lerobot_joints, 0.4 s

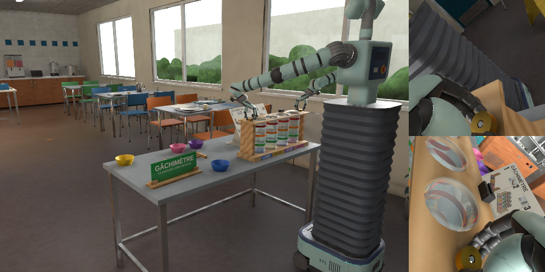R joints 54 55 -79 103 63 -40 37, 443 -139 263, -1 0 -100, 69 72 -1, 21, tips 12 23 104, 18 57 105, 3 55 105. L joints 56 40 -54 28 141 -137 -106, 451 394 263, -1 -1 -100, 89 46 -1, 21, tips 13 -23 104, 18 -57 105, 3 -56 106. Torso joints 452. Base. Camera -754 1767 621, 74 -62 -25, -64 -77 -1
{"right_j1.pos": 54.3, "right_j2.pos": 55.4, "right_j3.pos": -79.3, "right_j4.pos": 103.1, "right_j5.pos": 62.7, "right_j6.pos": -40.2, "right_j7.pos": 36.6, "right_grip.pos": 26, "right_thumb_x.pos": 11.7, "right_thumb_y.pos": 23.0, "right_thumb_z.pos": 104.1, "right_index_x.pos": 18.1, "right_index_y.pos": 57.1, "right_index_z.pos": 105.5, "right_middle_x.pos": 3.2, "right_middle_y.pos": 55.4, "right_middle_z.pos": 104.7, "left_j1.pos": 56.1, "left_j2.pos": 40.4, "left_j3.pos": -54.1, "left_j4.pos": 27.9, "left_j5.pos": 141.2, "left_j6.pos": -137.4, "left_j7.pos": -106.2, "left_grip.pos": 26, "left_thumb_x.pos": 13.3, "left_thumb_y.pos": -23.0, "left_thumb_z.pos": 104.0, "left_index_x.pos": 18.1, "left_index_y.pos": -56.6, "left_index_z.pos": 104.9, "left_middle_x.pos": 3.1, "left_middle_y.pos": -56.1, "left_middle_z.pos": 105.6, "t1.pos": 452.1, "forward.pos": 0.0, "left.pos": 0.0, "turn_left.pos": 0.0}

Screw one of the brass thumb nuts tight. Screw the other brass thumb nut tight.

{"right_j1.pos": 43.4, "right_j2.pos": 47.4, "right_j3.pos": -67.0, "right_j4.pos": 110.0, "right_j5.pos": 45.5, "right_j6.pos": -78.8, "right_j7.pos": 92.3, "right_grip.pos": 7, "right_thumb_x.pos": 18.0, "right_thumb_y.pos": 46.5, "right_thumb_z.pos": 95.6, "right_index_x.pos": 16.8, "right_index_y.pos": 38.6, "right_index_z.pos": 98.9, "right_middle_x.pos": 4.3, "right_middle_y.pos": 49.9, "right_middle_z.pos": 102.7, "left_j1.pos": 55.8, "left_j2.pos": 42.1, "left_j3.pos": -60.4, "left_j4.pos": 44.3, "left_j5.pos": 132.0, "left_j6.pos": -143.2, "left_j7.pos": -125.0, "left_grip.pos": 7, "left_thumb_x.pos": 12.3, "left_thumb_y.pos": -46.5, "left_thumb_z.pos": 95.6, "left_index_x.pos": 17.0, "left_index_y.pos": -40.7, "left_index_z.pos": 99.6, "left_middle_x.pos": 4.0, "left_middle_y.pos": -45.4, "left_middle_z.pos": 101.5, "t1.pos": 450.7, "forward.pos": 0.0, "left.pos": -0.1, "turn_left.pos": 0.0}
